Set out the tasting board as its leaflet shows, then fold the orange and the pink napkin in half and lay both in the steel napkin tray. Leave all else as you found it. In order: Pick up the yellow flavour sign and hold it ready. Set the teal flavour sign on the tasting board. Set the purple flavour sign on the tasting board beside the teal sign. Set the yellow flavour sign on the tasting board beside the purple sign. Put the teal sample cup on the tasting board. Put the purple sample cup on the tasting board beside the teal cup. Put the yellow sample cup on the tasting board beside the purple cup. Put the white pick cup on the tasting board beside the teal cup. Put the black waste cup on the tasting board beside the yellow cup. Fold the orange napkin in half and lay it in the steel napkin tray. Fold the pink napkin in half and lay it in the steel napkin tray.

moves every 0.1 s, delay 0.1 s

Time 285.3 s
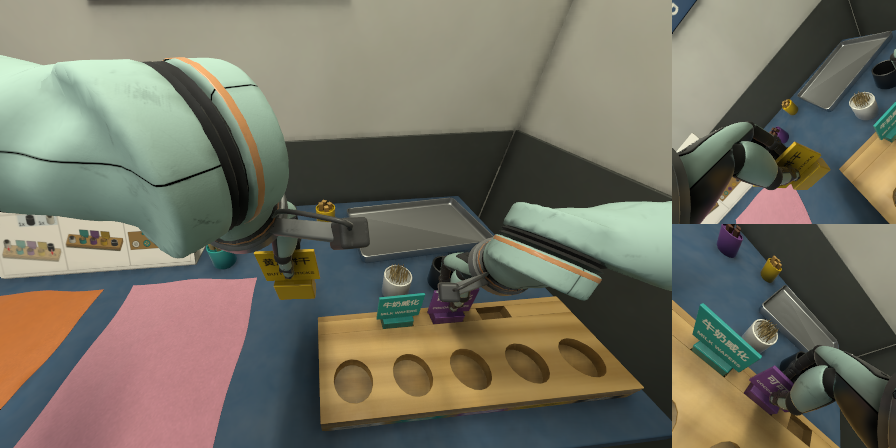C538 R543588310503599488500512599001t512531605i518545605m503546605e608522263 L483559303500600500507500400000t513469605i519457604m504456604e410512277

Rt501498500i501500499m501501499
Rt500498500i501502500m501502500
Rt500494500i501506500m500506501
Rt500490499i500513500m500512501
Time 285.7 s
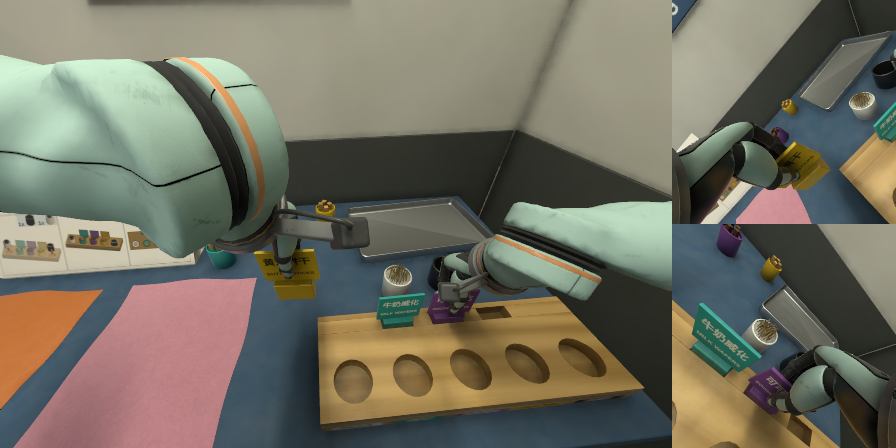C538 R543589310503599488500512599005t512529605i519545604m505547604e607522263 L483559303500600500507500400000t513468605i519457604m504456604e410512277

Rt500486499i499517501m499516501
Rt500484499i499519501m499519501
Rt500483500i499519501m499519501
Rt500482500i499518500m500519500
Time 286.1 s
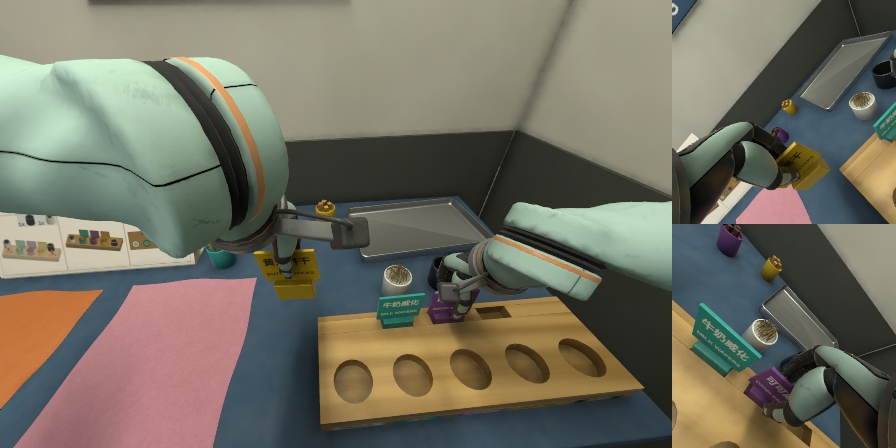C538 R543589310503599488500512599039t512513604i519565606m504566605e607522263 L483559303500600500507500400000t513468605i519457604m504456604e410512277

Rm500512500
hold
hold
Ri500501500
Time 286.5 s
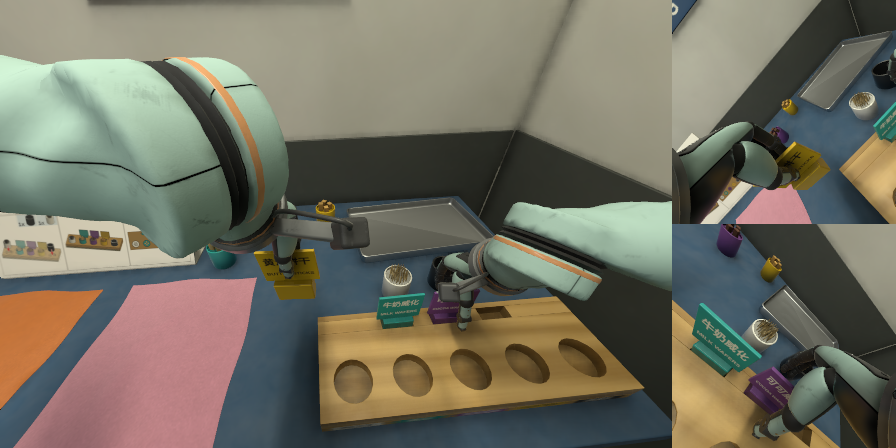C538 R543588310503599488500512599070t512498604i518580605m504581606e607522263 L483559303500600500507500400000t513468605i519457604m504456604e410512277

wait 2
R500496499
R500486499
R499475499
R497469501
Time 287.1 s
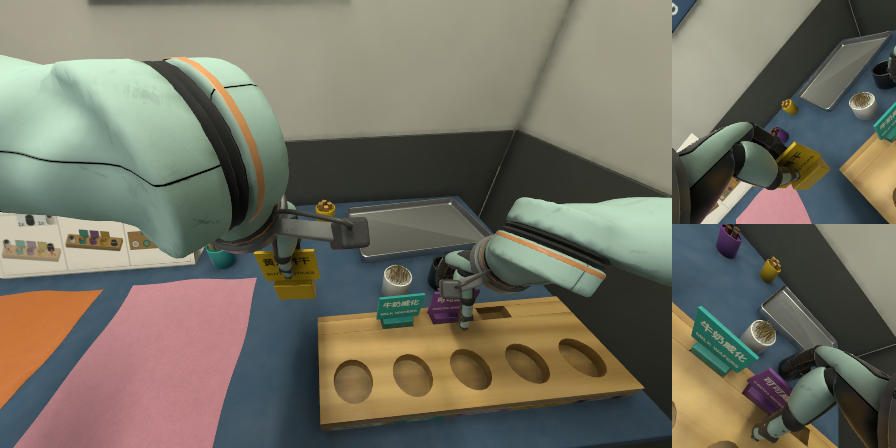C538 R543585310503599488500512599070t512498604i518581605m504581606e608519261 L483559303500600500507500400000t513468605i519457604m504456604e410512277

R493469506501501501500
R482477517503501501500
R471485527505502501500
R467491531506502501500
